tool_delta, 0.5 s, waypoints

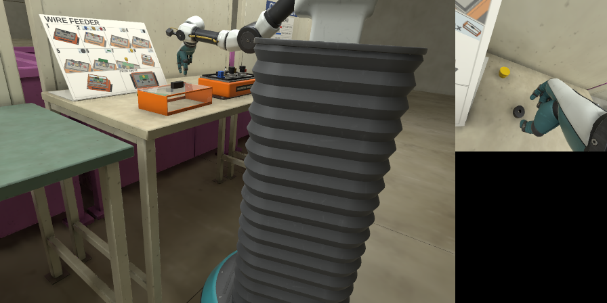R -204 172 1382, 0 100 0, -47 0 88, 32, tips 15 14 124, 15 79 126, 6 43 74, -10 40 66, -22 39 60. Base. Camera 1089, 2 38 92, 100 -6 0

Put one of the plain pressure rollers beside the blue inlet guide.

R500500550500501501501t500500500i500500500m500500500r500500500l500500499
